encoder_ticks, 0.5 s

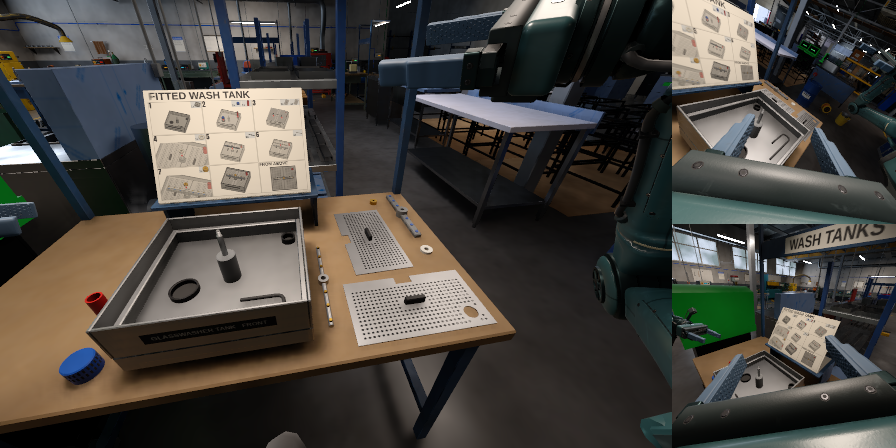R joints 66 44 -7 130 -104 75 9, 411 -152 497, 71 70 -7, 68 -67 28, 110. L joints 25 45 27 107 -70 91 -20, 428 324 331, 47 -85 -23, -83 -52 21, 79. Torso joints 346. Base. Head -10 34. Camera 117 -15 493, 82 -14 -56, -17 -99 0
2799,2548,1966,3531,867,2901,2146,110,2335,2564,2359,3267,1248,3081,1826,79,346,0,0,2048,1937,2437

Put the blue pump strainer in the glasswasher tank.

2799,2548,1967,3531,867,2901,2146,110,2121,2557,2477,3332,1087,3141,1730,76,347,0,0,2048,1937,2437
